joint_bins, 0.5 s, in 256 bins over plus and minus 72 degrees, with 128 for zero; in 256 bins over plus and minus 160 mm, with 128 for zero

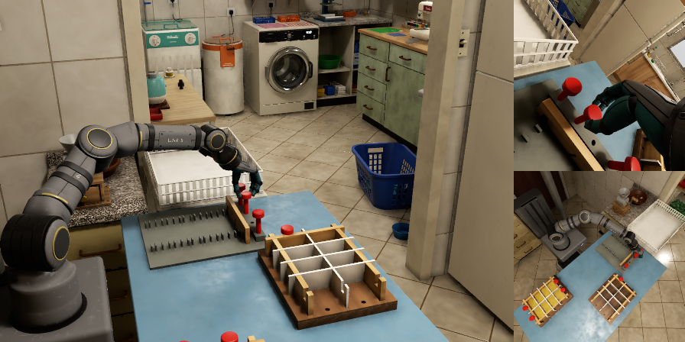R joints -64 63 -57 62 48 41 4, 583 344 89, -1 1 -100, 98 20 0, 27, tips 13 19 105, 20 58 106, 5 58 105. Torso joints 577. Base. Camera 190 -1015 752, 28 88 -39, 95 -31 -2

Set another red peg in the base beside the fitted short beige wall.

128 124 125 124 125 135 130 34 128 132 127 128 125 127 128 126 128 128 128 128 128
